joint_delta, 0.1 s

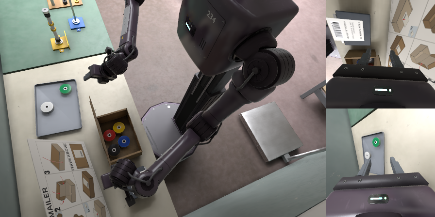R joints 22 41 -69 108 31 -88 -41, 463 -203 982, 47 -39 -80, -83 11 -54, 56. L joints 18 2 18 79 -72 -87 -41, 537 256 967, 17 -7 -98, 98 -8 17, 56. Torso joints 930. Base. Camera 519 358 1819, -31 -32 -90, -88 45 15

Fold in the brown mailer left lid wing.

R391418685482447515384500 L500500500499500501500500 B500500500
